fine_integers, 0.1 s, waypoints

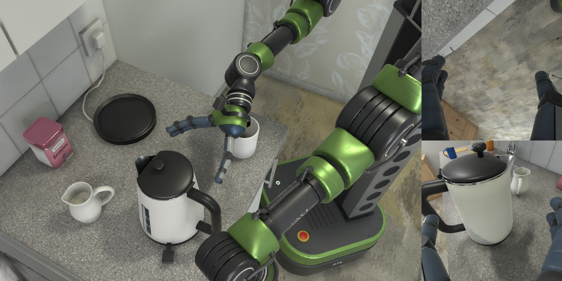R 601 151 160, 87 36 -34, 38 -93 -3, 126, tips 0 -87 138, 12 86 139, -12 86 139. L 587 457 63, 13 5 -99, -99 -8 -13, 126, tips 0 75 145, 12 -74 147, -12 -74 147. Camera 710 641 885, -18 -57 -80, -96 29 0
60109,15124,16047,-23464,-4401,-16434,12610,0,-8722,13799,1152,8605,13917,-1151,8605,13916,58691,45681,6321,-22195,20433,-957,12610,0,7518,14543,1152,-7409,14653,-1152,-7409,14653

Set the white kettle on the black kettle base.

58963,16258,13679,-23373,-4294,-17111,12610,0,-8745,13787,1151,8573,13882,-1151,8573,13882,58713,45676,6272,-22193,20432,-956,12610,0,7519,14542,1151,-7410,14652,-1151,-7410,14652
